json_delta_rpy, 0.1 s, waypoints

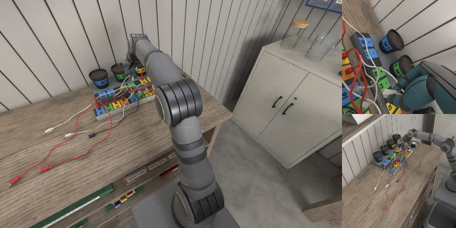R 621 -36 153, 7 -17 -98, 95 32 1, 1, tips 13 28 104, 13 47 105, 6 37 53. Base. Head -30 49. Camera 7 119 570, 57 -34 -75, -51 -86 0

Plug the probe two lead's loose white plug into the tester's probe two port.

{"arm": {"position": {"x": 62.7, "y": -13.0, "z": -10.5}, "rotation": {"roll": -13.9, "pitch": -4.1, "yaw": 1.2}, "grip": 0.00, "thumb": {"thumb_x": 2.3, "thumb_y": 19.9, "thumb_z": -7.8}, "index": {"index_x": 3.9, "index_y": -19.7, "index_z": -9.0}}, "base": {"forward": 0.0, "left": 0.6, "turn_left": 0.0}, "head": {"pan": 0.4, "tilt": 0.0}}
